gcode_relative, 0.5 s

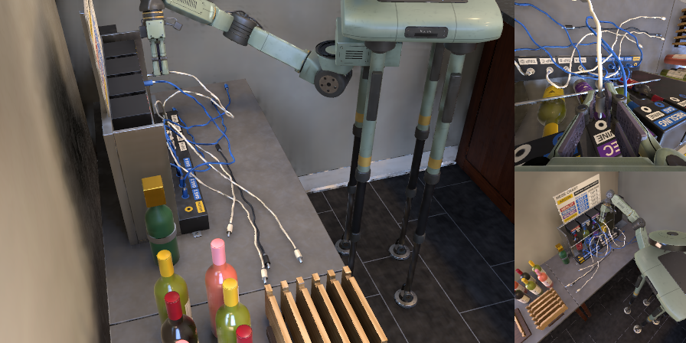R 769 201 1121, -11 40 -91, -34 85 41, 14. Base. Camera 290 1692 1924, 10 -78 -62, -99 -10 -3

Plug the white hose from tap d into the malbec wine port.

G91 G1 X1.2 Y0.9 Z0.2 A-0.3 B0.3 C0.1 S0.2
